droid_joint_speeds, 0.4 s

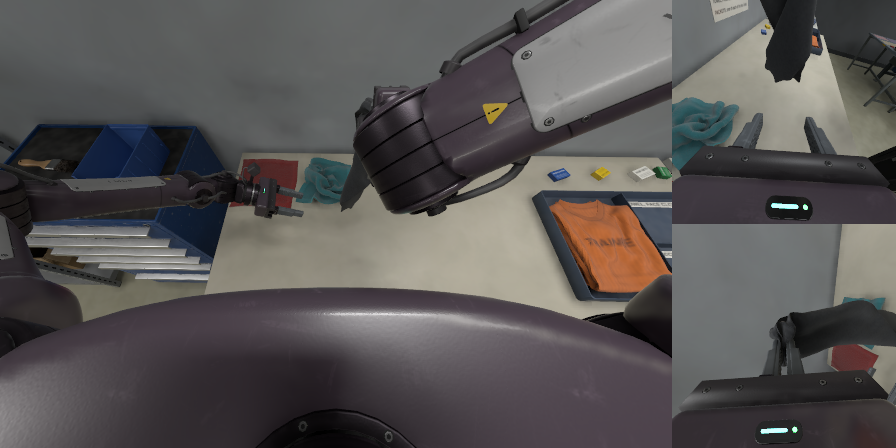R joints 147 13 -121 138 -73 -31 123, 485 -76 536, 91 1 -41, -41 -1 -91, 7. L joints 80 53 -125 90 1 41 -118, 477 113 237, 3 -90 -44, -99 -9 12, 60. Torso joints 943. Base. Head 0 63. Camera 119 2 813, 45 0 -89, 0 -100 0

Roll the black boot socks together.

[0.00, 0.00, 0.00, 0.00, 0.00, 0.00, 0.01, 1.00, -0.08, -0.09, 0.00, -0.12, 0.16, 0.13, -0.23, 0.46, 0.000, 0.000, 0.000, 0.000, 0.00, 0.00]
